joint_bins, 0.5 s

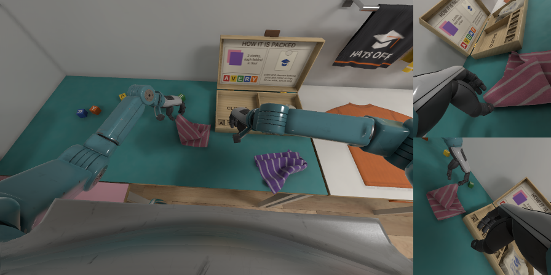R joints 64 39 -89 116 28 -67 67, 440 -91 918, 0 1 -100, 94 34 0, 31, tips 15 24 124, 21 70 126, 4 70 125. L joints 36 18 -28 69 44 -59 -27, 562 169 834, 0 1 -100, -76 65 0, 35, tips 15 -22 124, 21 -72 125, 4 -72 125. Torso joints 378. Base. Head 3 60. Camera 112 4 1418, 50 3 -87, 6 -100 0

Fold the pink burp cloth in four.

128 128 128 128 128 128 128 83 128 128 128 128 128 128 128 128 128 129 122 126 119 126 134 126 93 128 128 128 128 128 128 128 128 128 128 128 128 128 128 128
